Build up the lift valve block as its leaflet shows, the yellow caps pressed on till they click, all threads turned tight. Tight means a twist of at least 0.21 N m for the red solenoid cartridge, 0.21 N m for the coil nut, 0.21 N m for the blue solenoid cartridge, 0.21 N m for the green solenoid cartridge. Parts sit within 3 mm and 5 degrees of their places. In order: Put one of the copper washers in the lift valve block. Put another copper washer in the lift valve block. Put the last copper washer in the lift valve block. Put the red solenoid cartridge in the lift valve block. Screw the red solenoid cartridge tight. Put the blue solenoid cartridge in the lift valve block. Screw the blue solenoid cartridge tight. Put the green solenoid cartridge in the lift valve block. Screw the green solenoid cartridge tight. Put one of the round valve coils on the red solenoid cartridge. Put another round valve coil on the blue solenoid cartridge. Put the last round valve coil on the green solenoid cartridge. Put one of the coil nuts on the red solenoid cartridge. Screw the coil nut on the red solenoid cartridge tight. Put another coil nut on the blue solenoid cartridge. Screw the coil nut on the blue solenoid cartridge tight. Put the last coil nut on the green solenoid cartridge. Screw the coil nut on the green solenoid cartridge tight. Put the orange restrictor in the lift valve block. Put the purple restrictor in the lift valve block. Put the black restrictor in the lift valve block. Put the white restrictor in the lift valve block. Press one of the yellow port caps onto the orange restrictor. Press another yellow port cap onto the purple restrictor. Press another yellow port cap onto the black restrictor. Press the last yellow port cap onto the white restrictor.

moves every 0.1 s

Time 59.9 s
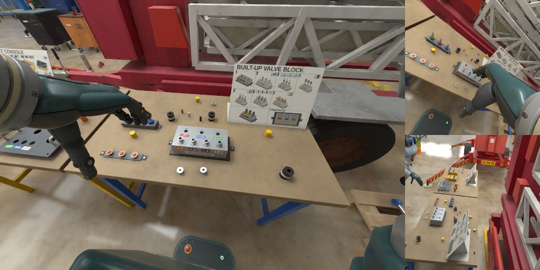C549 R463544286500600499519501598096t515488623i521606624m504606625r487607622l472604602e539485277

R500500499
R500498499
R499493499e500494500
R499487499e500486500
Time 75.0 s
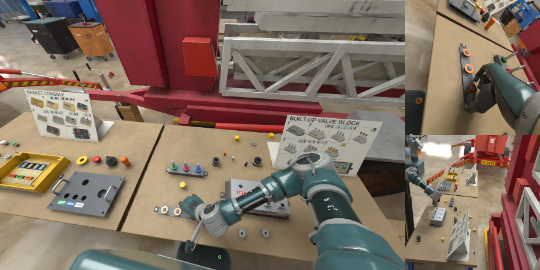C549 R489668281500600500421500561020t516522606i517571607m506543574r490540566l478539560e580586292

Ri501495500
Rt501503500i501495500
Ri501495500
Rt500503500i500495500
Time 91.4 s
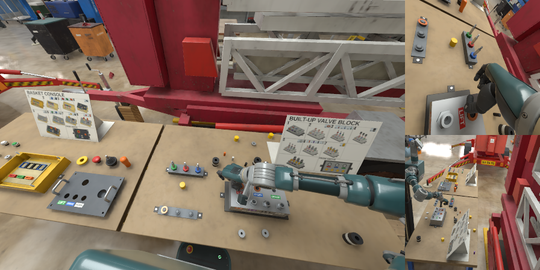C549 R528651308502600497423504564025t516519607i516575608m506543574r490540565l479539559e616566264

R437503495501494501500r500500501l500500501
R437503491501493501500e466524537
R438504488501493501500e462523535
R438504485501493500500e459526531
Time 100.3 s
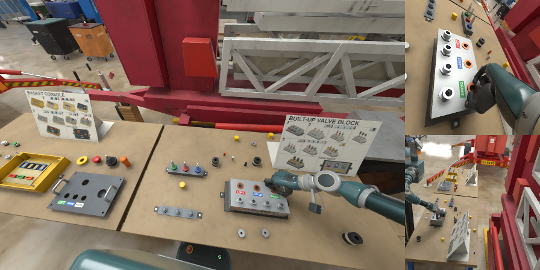C548 R582656302497600494421501562013t517527607i518565608m506545564r490542557l478541552e626558231

hold
hold
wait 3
Ri500496499
R498498499t500501499i500498500
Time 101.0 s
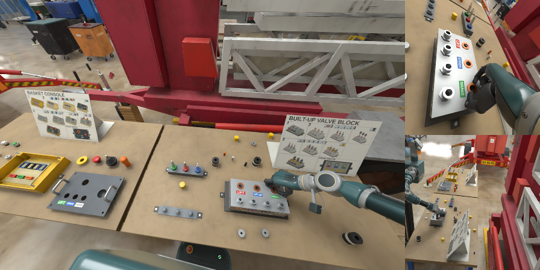C549 R582656302497600494421501561013t517527607i518565608m506545564r490542557l478541552e626558231

R498497499t500499500i501500500
R498496500i500501499
R499490500t500498500i500502499
R499483499t499495500i499506500m500499503r500500502l500499502
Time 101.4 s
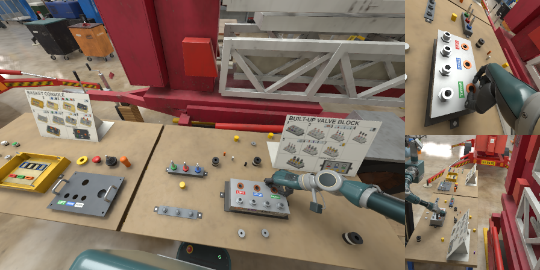C549 R582654302497600494421501562015t517526607i518566608m506545564r490542557l478541552e626558230

R498478498t499494500i499508500m500499506l501498503
R498478499m500499507r500499506l501498503
R498486499m500500506r500500504l501498503
R499495499m500500504r500500503l501499503
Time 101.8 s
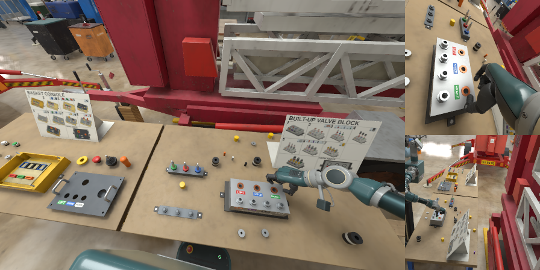C548 R582646302497600495421501562024t516520607i517574608m506543572r490541562l479539556e627556226

Rr500500502l500500502
Rr500500502l500500502
hold
Rt501498504i500503506m500500505r500499501l500500501
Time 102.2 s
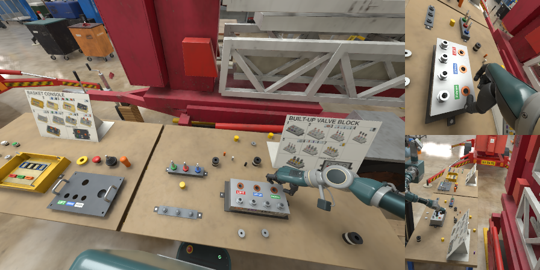C549 R582646302497600494421501562024t516520607i517574608m506543574r490541565l479538558e627556226

Rt502491512i501513514m499505522r500499501l500501501
Rt500480516i503524516m498527543
Rt499473511i505524509m499552543r500500501
Rt499478504i505513503m501554526
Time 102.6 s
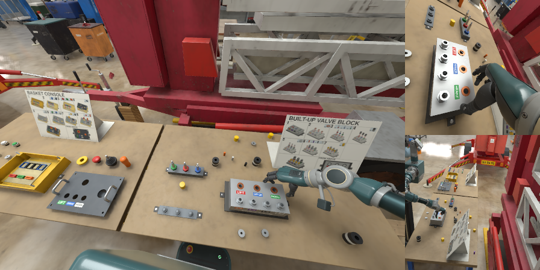C549 R582646302497600494421501562082t517495624i520602625m504581623r490540566l478539559e627556226

Rt498489499i504505499m502534506
Rt498496499i502503499m501516500
hold
hold
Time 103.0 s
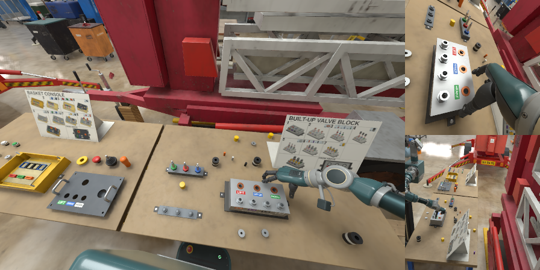C548 R582646302497600494421501561096t515488623i523603625m506606625r490540566l478539559e627556226

R489493502500501500500t500506501i501498500m500496500
R477487506501502500500t500512501i501492500m500490500
R460486511501504499500t500512501i501491500m500488500
R448487515500506499500t500513500i500493499m500488500
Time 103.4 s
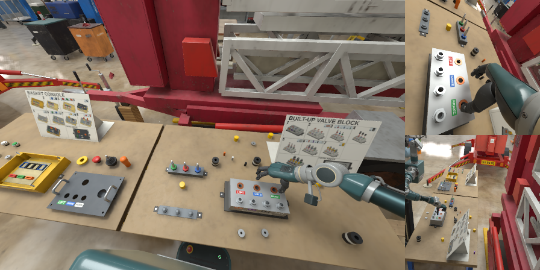C548 R570641306497600495424501565079t515500624i524593626m506595625r490540566l478539559e626556230

R441489517501507500500t500512500i500492499m500488500e496497539
R438491517501508500500t500513500i500489500m500488500e492499546
R437492516501509499500t500513500i500489500m500488500
R438493516501510500500t500510500i500488500m500489500
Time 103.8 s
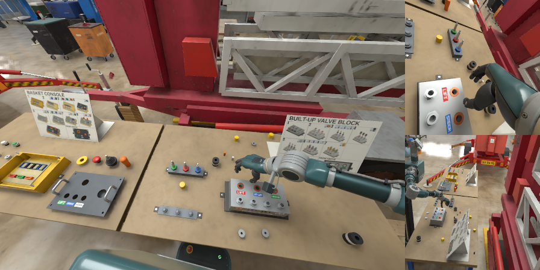C549 R545638313498600496432502573049t515516624i524581626m506580626r490540566l478539559e623556249

R438493517501511500500t500502500i500499500m500499500
R438494517501511500500t501505499i500497499m500497499r500500497l501500498
R438494518502511499500t500501500i500496500m500497500r500499500l501500500
R438495518502510499500t500501500i500497500m500497500r500499500e459520553
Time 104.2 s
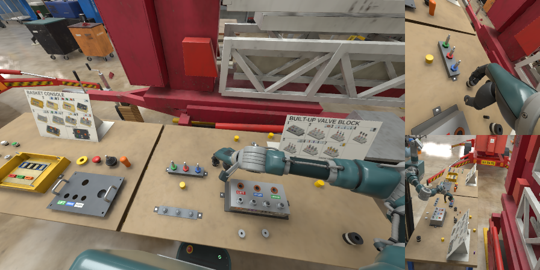C549 R519635321499600498444501583040t515520624i524575625m506575625r490540565l479539559e611566272

R438496518501510499500r500500501l500500501e452516552
R439496517501509499500t500502500i500499500m500499500e448514547
R440497517501508500500t500506499i500497499m500497499r500501498l500500499e446513540
R442500516501507500500t500501500i500499500m500499500r500500501l500500501e445513533
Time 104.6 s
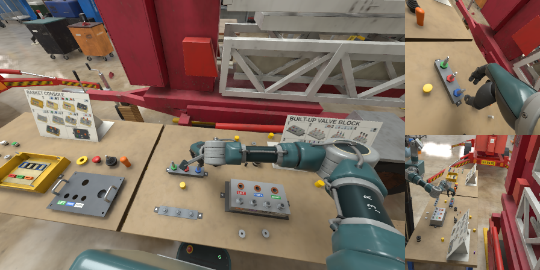C549 R493634329499600499456501590035t515523624i524573625m506573625r490540565l479539559e589572292

R450503514501505499500t500498500r500500501l500500501e450511525
R460506511501504499500e460509517
R477511506
R491515501
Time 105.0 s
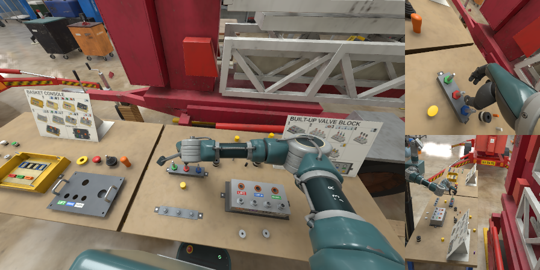C549 R480638333501600499460501592039t515520624i524574625m506573625r490540566l479539560e572576300

R498510499501500501500
hold
hold
R499500499
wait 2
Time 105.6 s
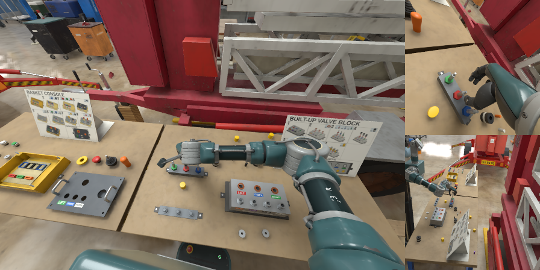C549 R479640333500600500460500592039t515520624i524574625m506573625r490540566l479539560e571578299

R500500499
hold
hold
hold
R500506498
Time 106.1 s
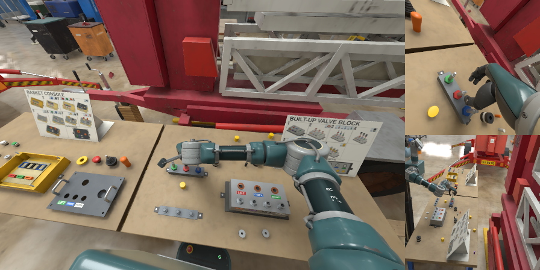C549 R479640333500600500460500592039t515520624i524574625m506573625r490540566l479539560e571578299

R501514498
R501525498
R500533499e496516495
R499534499e495515495
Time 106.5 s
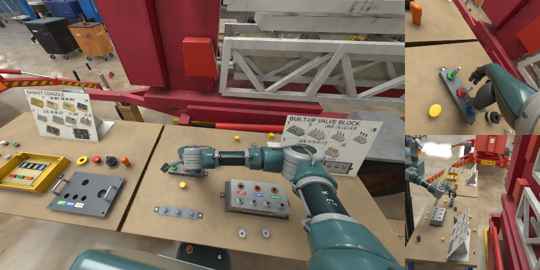C549 R480650332500600500460500592039t515520624i524574625m506573625r490540566l479539560e571584297

R499530500
R499523500
R499517499t500502500i500497500m501497500
R499509499t500504500i500495500m501495500
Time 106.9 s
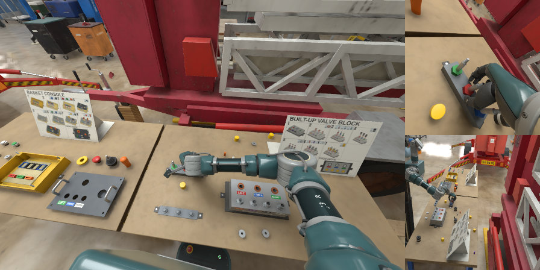C549 R480661332500600500460500592038t515520624i524573625m506573625r490540566l479539560e569589295

R499504499i500495500m500495500
Rt500504500i500495500m500495500
R499500499t500503500i500495500m500495500
Rt500503500i500495500m500495500
